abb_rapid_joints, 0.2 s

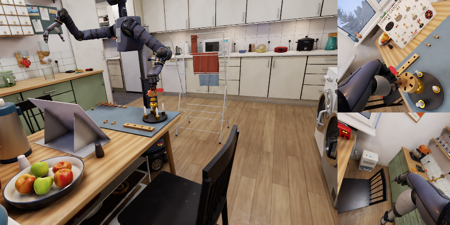R joints 85 19 -57 90 49 -103 54, 608 -59 1314, 0 0 -100, 100 1 0, 96, tips 15 -12 123, 21 106 124, 4 106 125, -13 107 122, -28 104 102. L joints -43 26 70 96 67 -65 -34, 149 677 985, -3 4 -100, -92 -39 1, 0, tips 16 -40 125, 17 -56 126, 6 -45 63, -10 -43 56, -22 -42 51. Torso joints 866. Base. Camera 681 1790 1270, -46 -82 -35, -86 51 -7
T_ROB_R: MoveAbsJ [84.8,18.6,-56.7,90.1,49.5,-103.1,54.3], vmax, fine, tool0;
T_ROB_R: g_MoveTo 96.0;
T_ROB_R: Set_thumb [14.9,-12.1,123.1];
T_ROB_R: Set_index [21.1,105.6,124.2];
T_ROB_R: Set_middle [3.9,106.3,125.3];
T_ROB_R: Set_ring [-12.5,106.7,121.6];
T_ROB_R: Set_little [-28.2,104.4,102.2];
T_ROB_L: MoveAbsJ [-43.3,26.3,69.9,96.2,66.8,-65.4,-33.7], vmax, fine, tool0;
T_ROB_L: g_MoveTo 0.0;
T_ROB_L: Set_thumb [16.5,-39.7,124.5];
T_ROB_L: Set_index [16.9,-56.0,125.6];
T_ROB_L: Set_middle [6.4,-45.4,63.2];
T_ROB_L: Set_ring [-10.3,-42.9,56.1];
T_ROB_L: Set_little [-22.1,-42.0,51.0];
Set_torso [866.2];
Set_base [0.0,0.0,0.0];

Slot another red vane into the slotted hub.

T_ROB_L: Set_thumb [18.4,-48.8,121.5];
T_ROB_L: Set_index [18.1,-46.8,122.4];
T_ROB_L: Set_middle [6.4,-45.4,63.1];
T_ROB_L: Set_ring [-10.6,-42.3,55.6];
T_ROB_L: Set_little [-21.7,-42.0,51.1];
